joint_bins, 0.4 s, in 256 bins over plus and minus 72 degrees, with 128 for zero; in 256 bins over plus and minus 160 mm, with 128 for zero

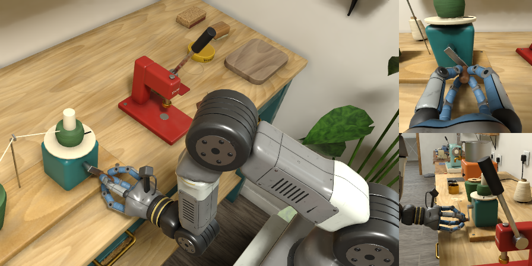R joints 69 63 127 20 -88 140, 112 -450 909, 2 -98 -20, -70 13 -70, 17, tips 0 -16 125, 14 0 124, 0 14 122, -16 0 123. Torso joints 264. Camera 501 -92 1618, -64 -31 -70, -59 78 20

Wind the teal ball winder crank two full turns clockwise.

118 130 123 138 132 128 3 128 129 127 127 126 127 129 128 128 127 127 128 128
